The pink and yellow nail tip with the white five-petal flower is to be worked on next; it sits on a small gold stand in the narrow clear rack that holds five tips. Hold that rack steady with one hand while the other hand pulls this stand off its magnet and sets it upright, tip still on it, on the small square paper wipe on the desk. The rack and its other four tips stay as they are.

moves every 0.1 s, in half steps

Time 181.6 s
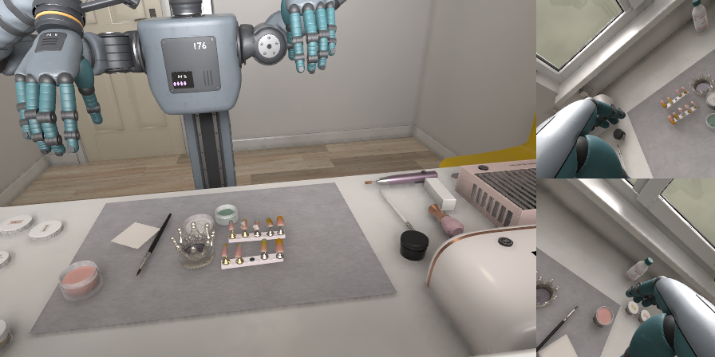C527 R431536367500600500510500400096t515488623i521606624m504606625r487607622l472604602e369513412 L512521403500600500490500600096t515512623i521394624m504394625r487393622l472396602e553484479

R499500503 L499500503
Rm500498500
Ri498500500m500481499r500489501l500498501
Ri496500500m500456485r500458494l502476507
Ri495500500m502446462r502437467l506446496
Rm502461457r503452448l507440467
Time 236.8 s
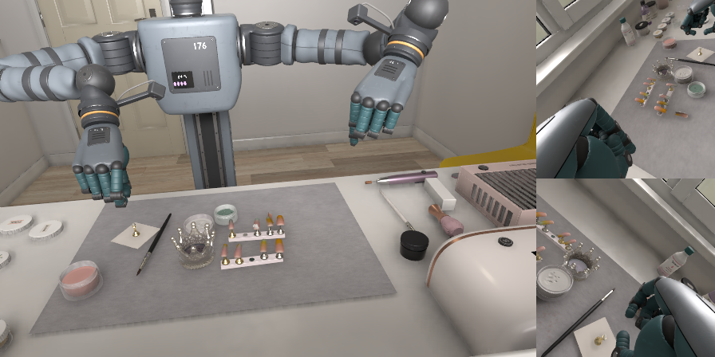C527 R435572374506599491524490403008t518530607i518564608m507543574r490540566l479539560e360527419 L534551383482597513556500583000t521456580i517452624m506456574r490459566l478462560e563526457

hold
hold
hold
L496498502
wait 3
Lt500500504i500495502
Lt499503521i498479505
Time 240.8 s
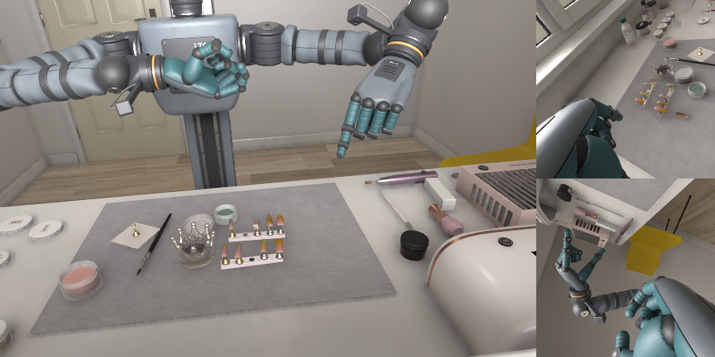C527 R487517399581445480559571540008t518530607i518564608m507543574r490540566l479539560e369530412 L534551383482597513556500583071t515512623i515395624m506456574r490459566l479461560e563527457

R499482442609522480500
R498498444608522482500
R497514447604520484500
R495528452602520485500
R494538461599520488500
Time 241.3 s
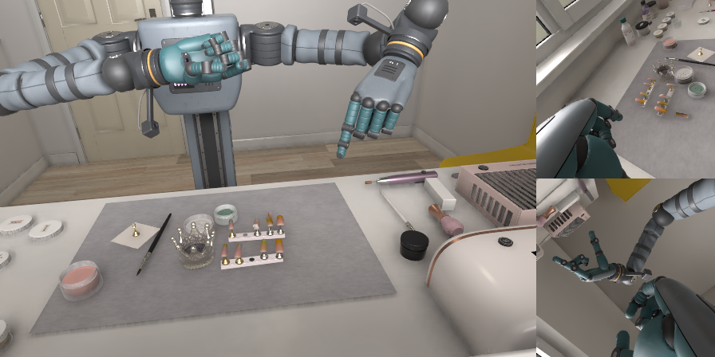C527 R486520381563485424577500564008t518530607i518564608m507543574r490540566l479539560e372531410 L534551383482597513556500583071t515512623i515395624m506456574r490459566l479461560e563527457

R494546472596520490500
R495550483590518492500
R495552493585518494500e513508494
R494552502577518497500e513508494
R493552509572516500500e511504495
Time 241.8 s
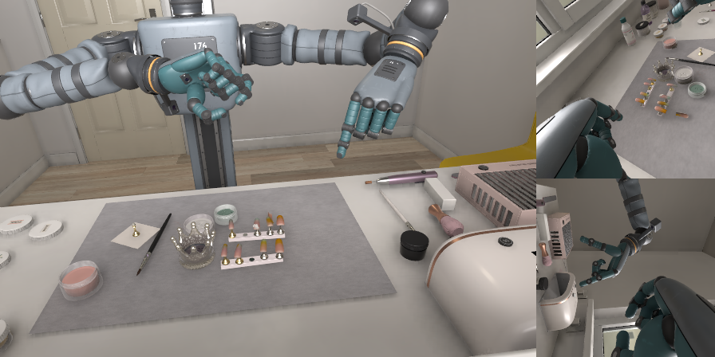C527 R485536377550548427584453527008t518530607i518564608m507543574r490540566l479539560e375533409 L534551383482597513556500583071t515512623i515395624m506456574r490459566l479461560e563526457

R493548514565514500500
R493542518559514501500
R492536521551512502500
R494530522545510503500
R493526520536508502500
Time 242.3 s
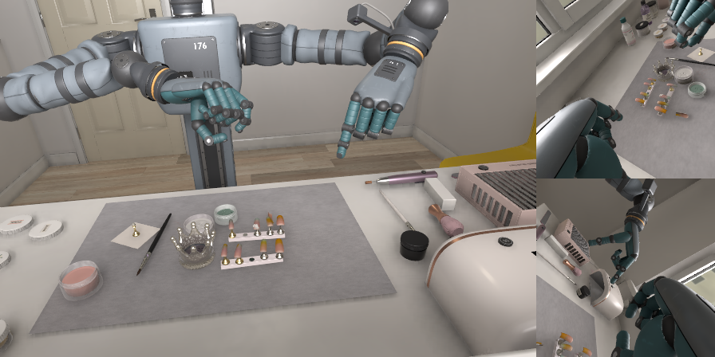C527 R483549382542580457586449489008t518530607i518564608m507543574r490540566l479539560e376533408 L534551383482597513556500583071t515512623i515395624m506456574r490459566l479461560e563526457

R494520518529508503500
R496514515523506503500
R496508511514504503500
R496504506
R497500503502500499500
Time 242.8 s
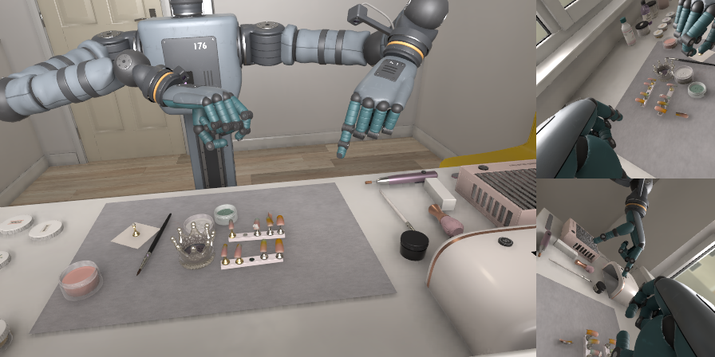C527 R482553386538588471586454476008t518530607i518564608m507543574r490540566l479539560e377533408 L534551383482597513556500583071t515512623i515395624m506456574r490459566l479461560e563526457

hold
hold
hold
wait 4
R507514501495492509500t500498500i500502500 Lt500496501i500504501
R517530499491486519500 Lt500491501i500510501
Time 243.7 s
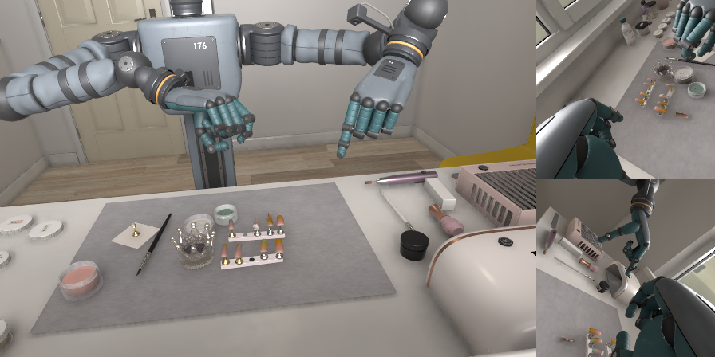C527 R484555386536589471588458480010t518529607i518565608m507543574r490540566l479539560e378533407 L534551383482597513556500583067t515509624i515399625m506456574r490459566l479461560e563526457

R523536497489484524500 Lt500488501i500512501
R523538497489482524500 Lt500488499i500510498
R523538499491482524500 Lt500489494i500510490
R523536499490482522500 Lt500488486i501512482
R523538497488482523500 Lt501490484i501510485
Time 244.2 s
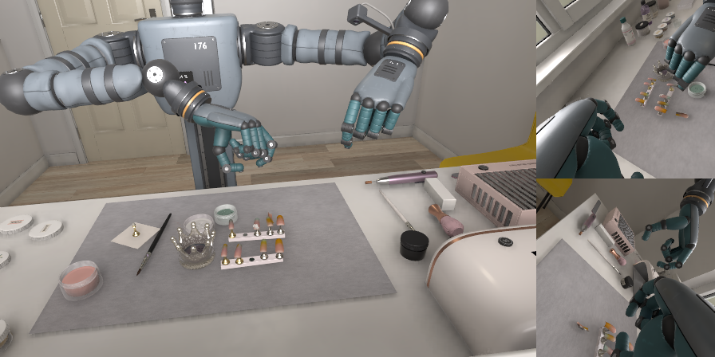C527 R490566384520592466598478499011t518529607i518566608m507543574r490540566l479539560e389529403 L534551383482597513556500583035t516488615i516421611m506456574r490459566l479461560e563526457

R523536497489482524500 Lt501491489
R521534498491482524500 Lt500495495i500504499
R517532499490484522500 Lt500497498i500503500
R514538498492488517500 Lt500498499i500501500
R516542497494492511500 Lt500497499i500502499m500500498r500500498l500500498
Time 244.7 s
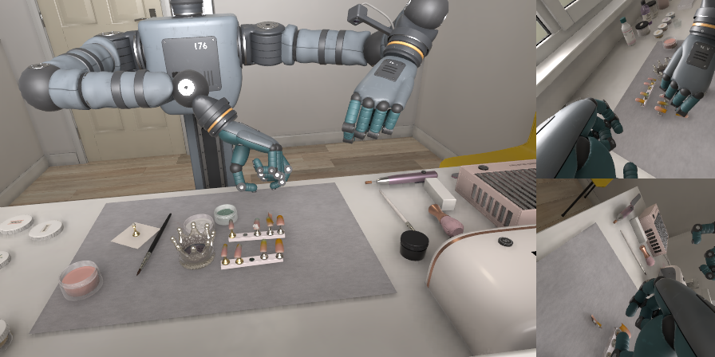C527 R495577383507592460599499514011t518529607i518566608m507543574r490540566l479539560e401527401 L534551383482597513556500583025t516481606i516426608m506456574r490459566l479461560e563526457

R512544497e526514500 Lt500500499i500501500m500501500r501500500l501500500
R507540497 Lt500499500i500503500m500500499r500500499l501500499
R503532497 Li500499500m500500501r500500501l500500501
R499522498 Lt500500501i500499500
R498512501
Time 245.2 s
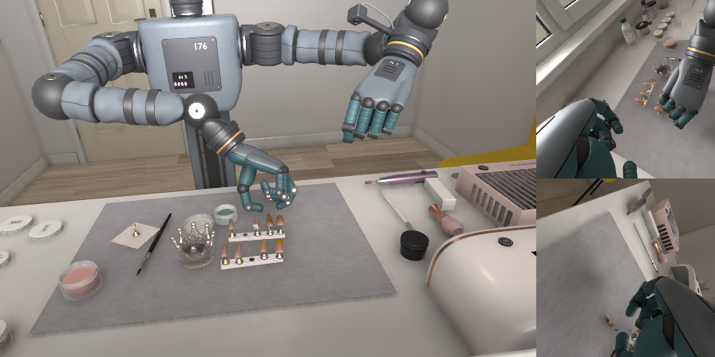C527 R497586381506591460599500515011t518529607i518566608m507543574r490540566l479539560e405531401 L534551383482597513556500583023t516480607i517426607m506456574r490459566l478461560e563527457

hold
hold
R499498503
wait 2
R499504503507500506500
R499512503513502510500
R498514501514504512500
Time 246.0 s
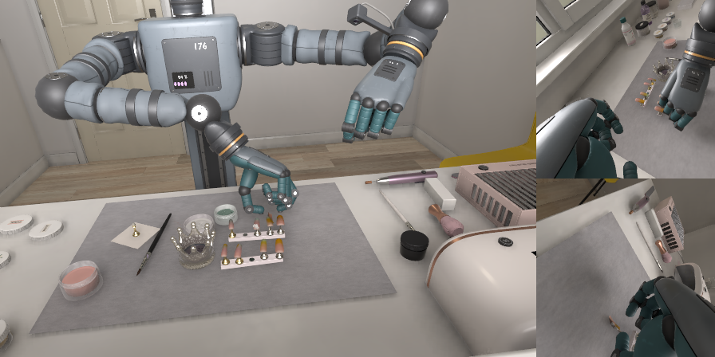C527 R497587382502593464599503514011t518529607i518566608m507543574r490540566l479539560e407531401 L534551383482597513556500583024t516480607i517426607m506456574r490459566l478461560e563527457

R498514501513504510500
R499512503
R499510503503500501500
R498506501
R496504502
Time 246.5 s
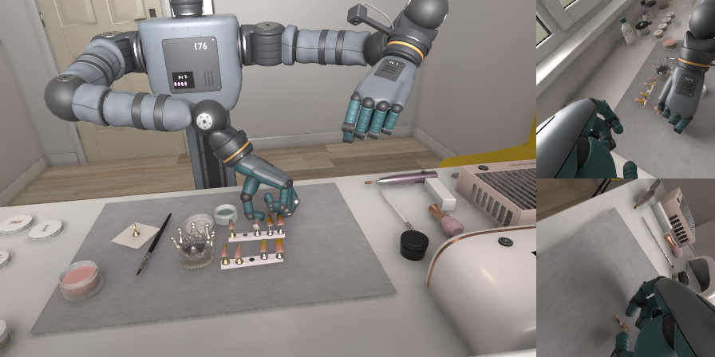C527 R497591382497595470599507513011t518529607i518566608m507543574r490540566l479539560e410532401 L534551383482597513556500583024t516480607i517426607m506456574r490459566l478461560e563527457

R497502503
hold
hold
R498500501t500504500i500495500
R498502501t500503499i500498499m500500499r500500499l500500499
Rt500502500i500498500m500500501r500501500l501500500
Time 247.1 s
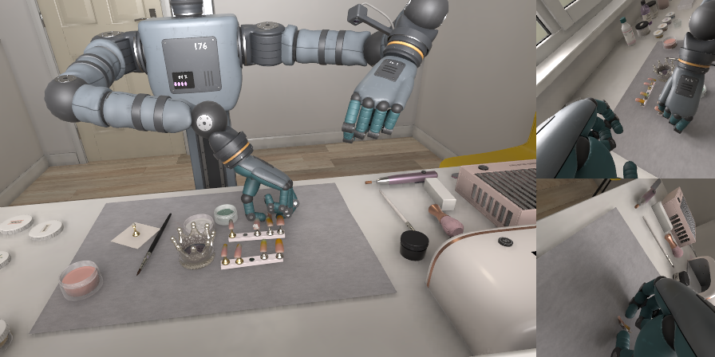C527 R497591382498595470599507513007t518531607i518563608m507543574r490540566l478539559e410533401 L534551383482597513556500583024t516480607i517426607m506456574r490459566l478461560e563527457

Rt500499500i500499500m500500501r500501500
Rt500500499i500498499m500500499r500500499l500500499
Ri500497499m500500497r500500497l500500498
Rt500501499m500500497l500500497
Rt500501500i500498500m500500497r500500497
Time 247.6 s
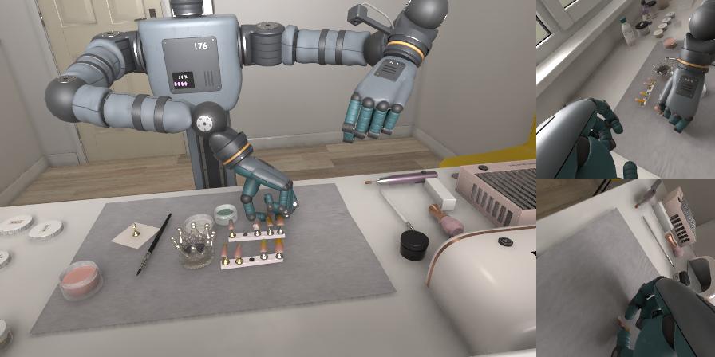C527 R497591382498595470599507513006t518532605i518561607m507543571r490540563l479539557e410533401 L534551383482597513556500583024t516480607i517426607m506456574r490459566l478461560e563527457

Rt500501501i500500501m500500503r500500503l500500502
Rt500501500i500499500m500500503r500500503
Rt500500501i500500501r500500503
Rt500501500i500499500
Rt500502500i500498500m500501498r500500498l500501498
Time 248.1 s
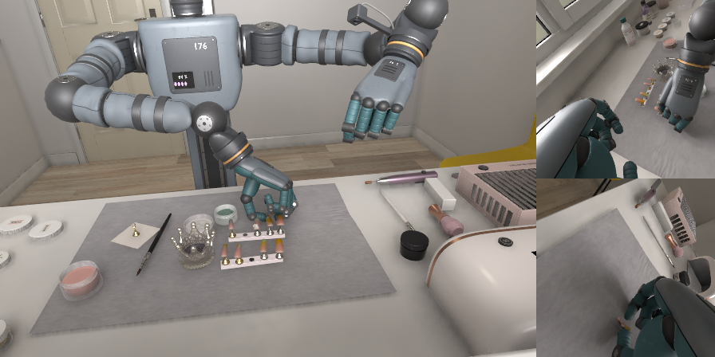C527 R497591382498595470599507513004t517533606i518561607m507543573r490540566l478539559e410533401 L534551383482597513556500583024t516480607i517426607m506456574r490459566l478461560e563527457

Rt500502499m500500497r500500497l501500497
Rm500500497r500500497l501500497
Rm500500498r500501498l500501498
Rt500498501i500502501m500500502r500500502l500500502
Rt500498501r500500502l500499503
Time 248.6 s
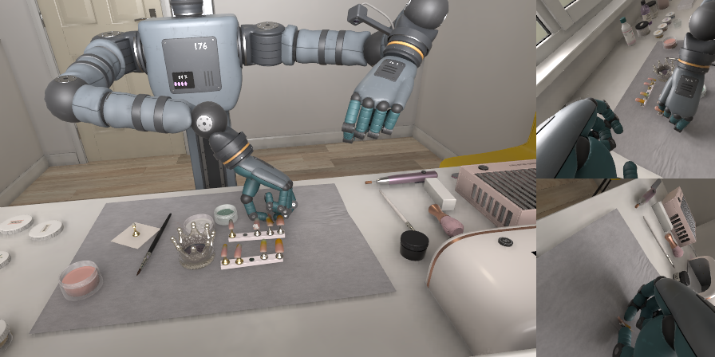C527 R497591381498595470599507513002t518534606i518559607m507543571r490541563l479540556e410533401 L534551383482597513556500583024t516480607i517426607m506456574r490459566l478461560e563527457

Rt500504501i500496501m499500504r500500503l500499503
hold
Ri501495500
Rt500502500i501494500
hold
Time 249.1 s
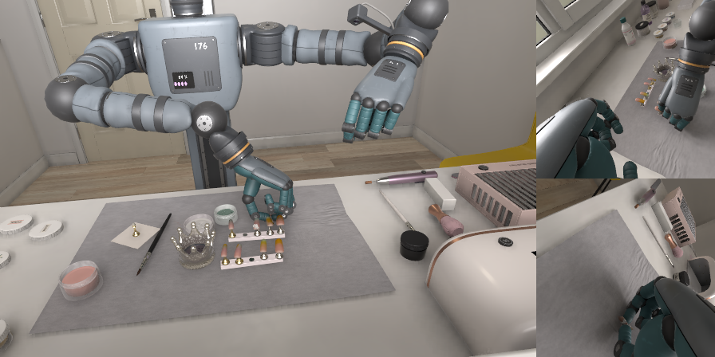C527 R497591381498595470599507513000t518538607i519555608m506543574r490540566l478539559e410533401 L534551383482597513556500583024t516480607i517426607m506456574r490459566l478461560e563527457

Rt500497499i500499499
Rt500501499i500496498m500500498r500500499l501500499
Rt500502499m500500497r500500497l501501498
Rm500500497l501500497
Rm500500497r500500497l500500498
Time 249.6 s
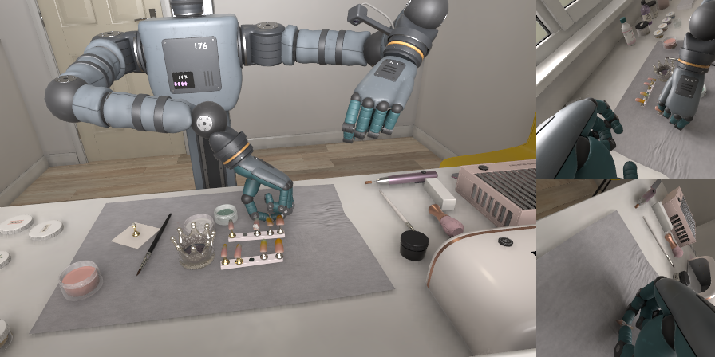C527 R497591382498595470599507513000t517537606i519552608m506543571r490540563l479539557e410533401 L534551383482597513556500583024t516480607i517426607m506456574r490459566l478461560e563527457

Rl500501498
Rt501503499m500501498r500501498
hold
hold
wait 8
R499498503
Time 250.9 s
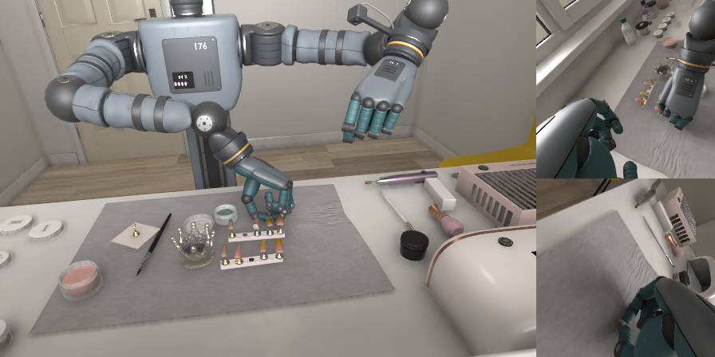C527 R497591382497595470599507513000t517537606i519552608m506544569r490541561l479540555e410533401 L534551383482597513556500583024t516480607i517426607m506456574r490459566l478461560e563527457

R499496503
R497492503
R497488503
R497482503
R498478505
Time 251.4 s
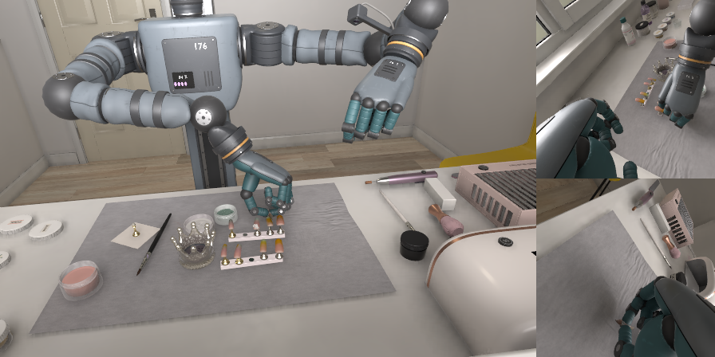C527 R497588382497595470599507513000t517537606i519552608m506544569r490541561l479540555e410532401 L534551383482597513556500583024t516480607i517426607m506456574r490459566l478461560e563527457

R498474505
R498468505
R498466505
R498468505
R498474505
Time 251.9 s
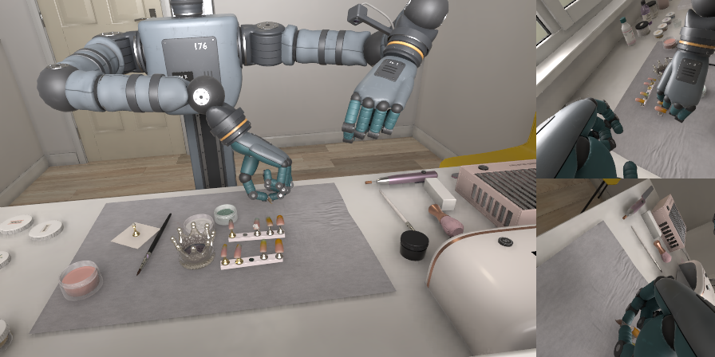C527 R497580383498595470599507513000t517537606i519552608m506544569r490541561l479540555e409528401 L534551383482597513556500583024t516480607i517426607m506456574r490459566l478461560e563527457

R498480505
hold
hold
R498498501
hold
R499496503498498501500
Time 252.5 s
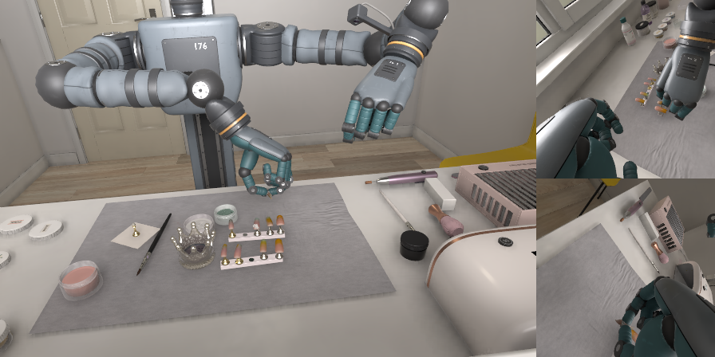C527 R497578383497595470599507513000t517537606i519552608m506544569r490541561l479540555e409526401 L534551383482597513556500583024t516480607i517426607m506456574r490459566l478461560e563527457

R499490507490488502500
R497480512485478504500
R495476513481474506500
R497476512479474507500
R496476511479474507500
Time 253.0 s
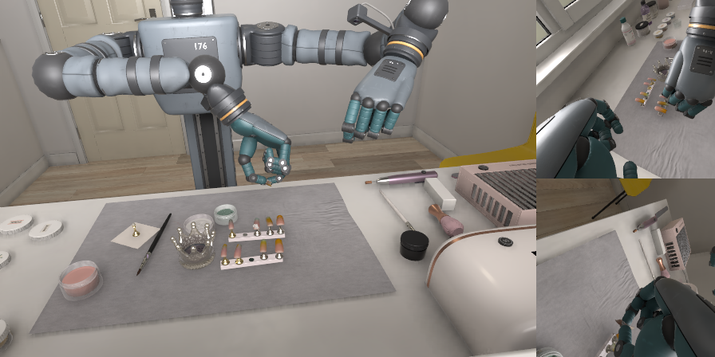C527 R497573385500589455593516532000t517537606i519552608m506544569r490541561l479540555e409522400 L534551383482597513556500583024t516480607i517426607m506456574r490459566l478461560e563527457

R497478512479474507500e503476501
R497480512479474507500
R497482512481474506500
R497488508481474506500
R498492505478472505500 L494498502501500502500
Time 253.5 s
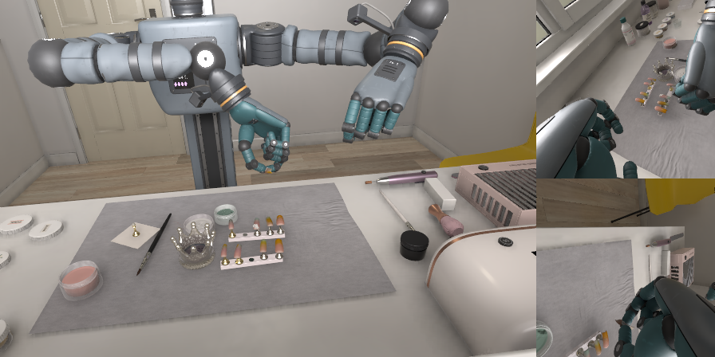C527 R497568386509579439582529550000t517537606i519552608m506544569r490541561l479540555e409517401 L534551383481597513556500583024t516480607i517426607m506456574r490459566l478461560e563527457

R498494505479472507500 L482498499508504508500
R498494505481474506500 L467498494514510513500
R496496506481474506500 L457498492516512517500
R496496506479474507500 L456498493519512518500
R498496505479474507500 L456498495519512518500
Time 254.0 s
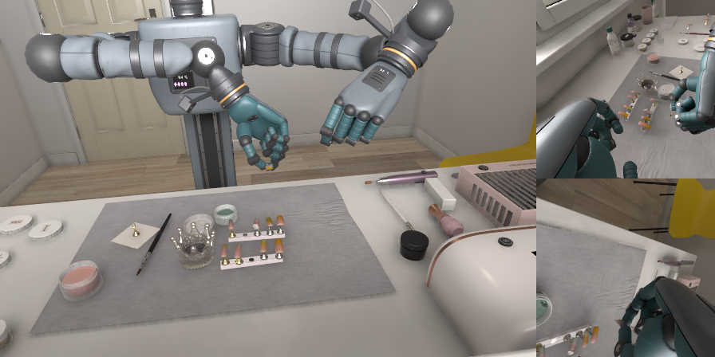C527 R497566387521567429565545561000t517537606i519552608m506544569r490541561l479540555e408515401 L525550382470591529564497577024t516480607i517426607m506456574r490459566l478461560e559528448

R498498505481474506500 L456498495519512518500
R496498506480474504500 L458498494519510518500
R496496506478474505500 L458498494519510518500
R498496505479474507500e501486502 L456498495519512518500
R498498505481474506500 L456498495517512519500
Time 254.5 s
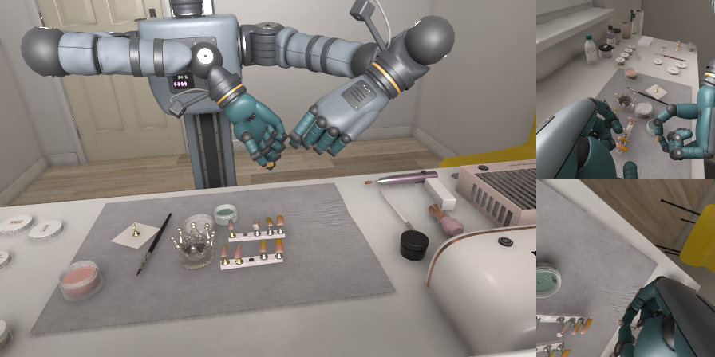C527 R497565388536554424545561565000t517537606i519552608m506544569r490541561l479540555e407513401 L513550380459578548573496568024t516480607i517426607m506456574r490459566l478461560e551530436

R498498505481474506500 L461500495517512519500
R495498504479474507500 L465502500519510518500
R495498504479474507500 L466508506515508515500
R498496505479474507500 L465514510508506509500
R498496505481474506500 L470520515504504505500
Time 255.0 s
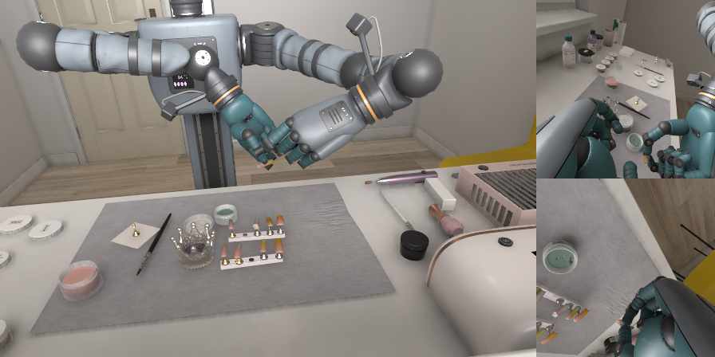C527 R498564389552542426525576561000t517537606i519552608m506544569r490541561l479540555e406511402 L504552381454565561579498562024t516480607i517426607m506456574r490459566l478461560e545533429

R495498504481472506500 L474524520
R495498504479474507500 L478524520
R498498505478474505500 L483524520
R498498505481474506500 L486520519e511508515
R495498504479474507500 L487516516
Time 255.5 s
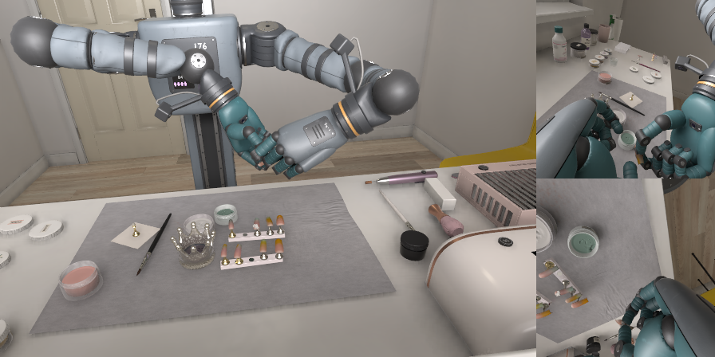C527 R498563390568532434506587549000t517537606i519552608m506544569r490541561l479540555e404509402 L499558386454564561579497562024t516480607i517426607m506456574r490459566l478461560e548538434

R495498504479474507500 L490514513
R496498502481476506500 L491512510
R496498502488484503500
L497500503
hold
hold
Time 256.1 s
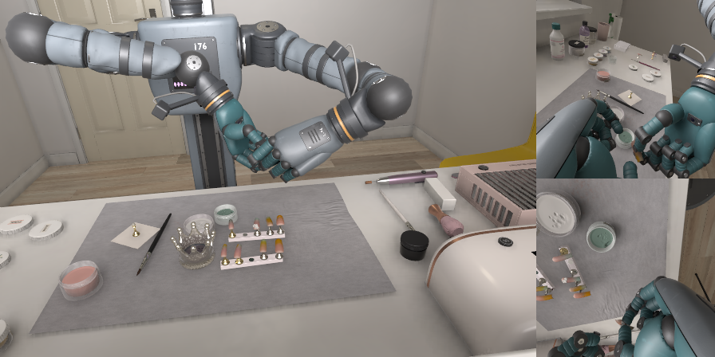C527 R498563390576528442496592539000t517537606i519552608m506544569r490541561l479540555e403507402 L498560387454564561579498562024t516480607i517426607m506456574r490459566l478461560e549539436

L495502509498500501500
L491506515
L489508515497500503500
L488510514
L488510514
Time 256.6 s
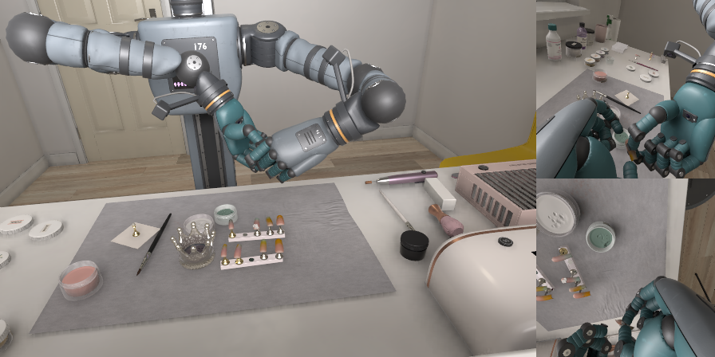C527 R498563390576528441496592539000t517537606i519552608m506544569r490541561l479540555e403507402 L496562390453564560579500562024t516480607i517426607m506456574r490459566l478461560e551541438

L490510513
L491508510
L492506508
L494504507
L496502506
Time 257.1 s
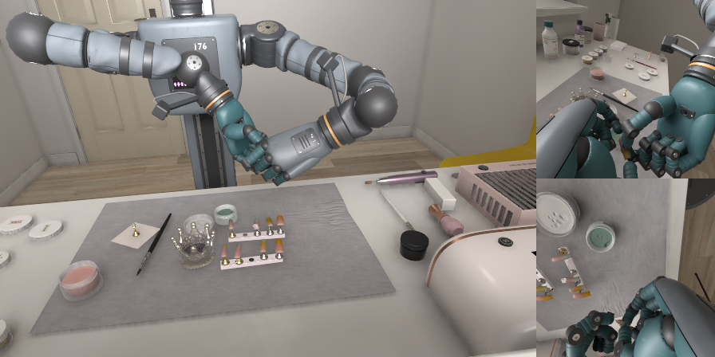C527 R498563390576528441496592539000t517537606i519552608m506544569r490541561l479540555e403508402 L494564392453564560579500562024t516480607i517426607m506456574r490459566l478461560e551542440

hold
L497500503
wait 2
L498498501t500497500i500503500
L497498499t501495499i501505500
hold
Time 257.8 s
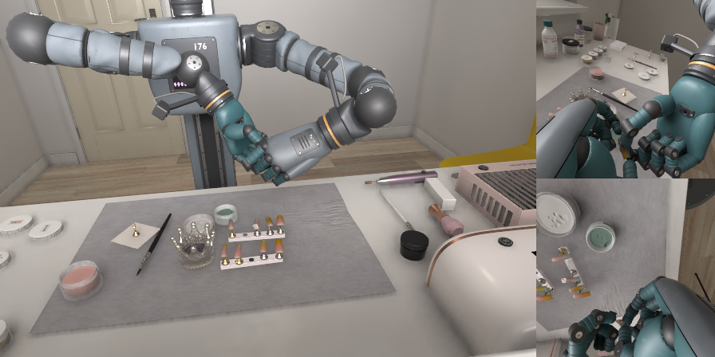C527 R498563390576528441496592539000t517537606i519552608m506544569r490541561l479540555e403508402 L494565392453564560579500562020t516478607i517429607m506456574r490459566l478461560e551542440

Lt501497500i501505500
Lt500499500i500505500
Lt499503500i500505500
Lt500501499i500501499l501500499
Lt500499499m500500497r500500497l501500498
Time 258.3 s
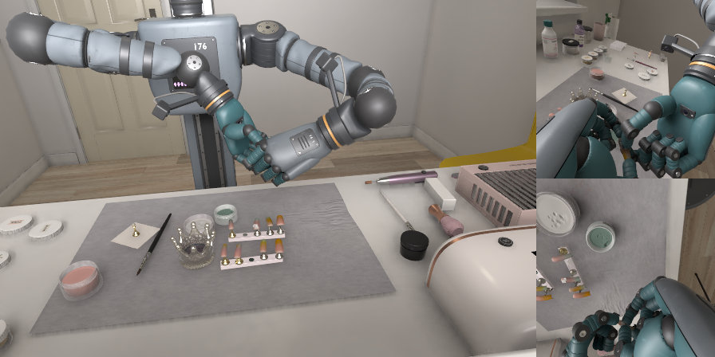C527 R498563390576528441496592539000t517537606i519552608m506544569r490541561l479540555e403507402 L494565392453564560579500562017t517477606i517434608m506456574r490459566l479461560e551542440

Lt500497500i500502499l501500497
Lm500500497r500500497
Lm500500497r500500497l500499498
Lt500498499i500503499r500499498
hold
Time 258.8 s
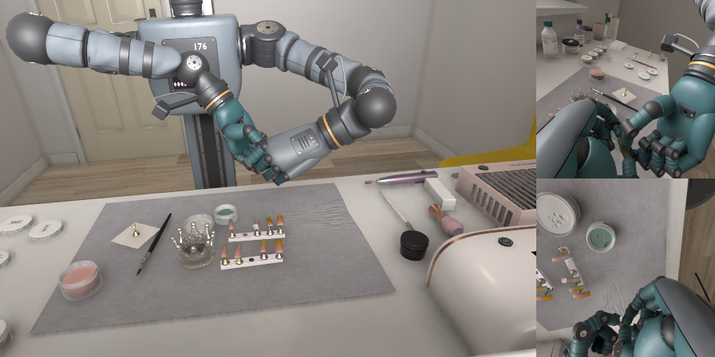C527 R498563390576528441496592539000t517537606i519552608m506544569r490541561l479540555e403507402 L494565392453564560579500562014t517475606i517435607m506456569r490459561l479460556e551542440

Lm500500499l500500499
hold
hold
Li500501500
Lt499500500i500500501
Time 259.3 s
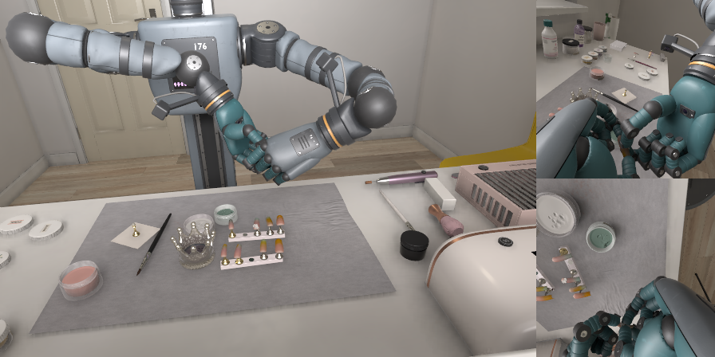C527 R498563390576528441496592539000t517537606i519552608m506544569r490541561l479540555e403507402 L494565392453564560579500562013t517474606i518435607m506456568r490459561l478460555e551542440

Lt500501500i500499500
Lt500502500i500498499
Lt500503500i500498499
Lt500503501i500497500
Lt499504500i499497500
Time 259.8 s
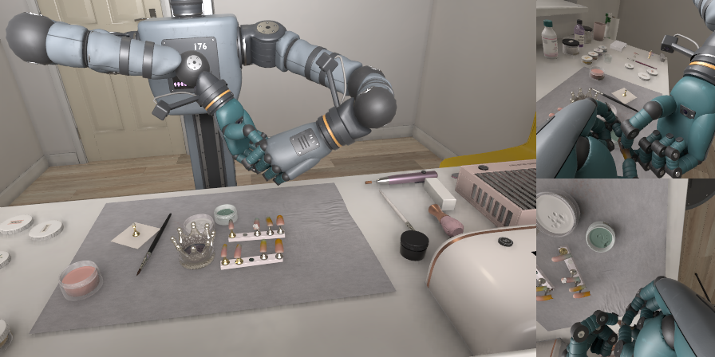C527 R498563390576528441496592539000t517538606i519552608m506544569r490541561l479540555e403507402 L494564392453564560579500562018t517478606i517432607m506456568r490459561l478460555e551542440

Lt499502500i499496500m500500501r500500501l500500501
Lt500499500m500500503r500500502l500500502
Lm500500504
Lt501499500m500500504r500500502l500500502
Lm500500503r500500502
